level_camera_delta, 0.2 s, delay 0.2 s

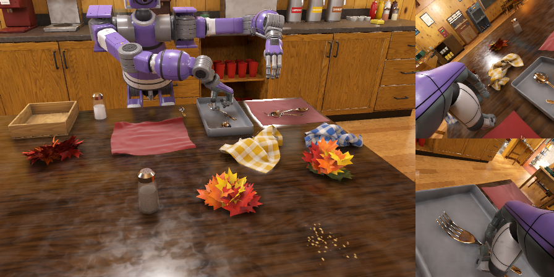R 57 486 1269, 1 100 0, 82 0 58, 8, tips 17 30 107, 18 63 108, 6 44 74, -10 40 66. L 235 326 1223, -2 98 -17, 8 18 98, 31, tips 15 -24 124, 21 -70 125, 4 -70 126, -13 -71 122. Base. Camera 1258, 0 44 90, 100 0 0

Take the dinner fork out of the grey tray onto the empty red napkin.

R499510500500500500501t500500500i499500500m500500500r501500500 L500500500500500500501t500500500i500500500m500500500r500500500 B500500500
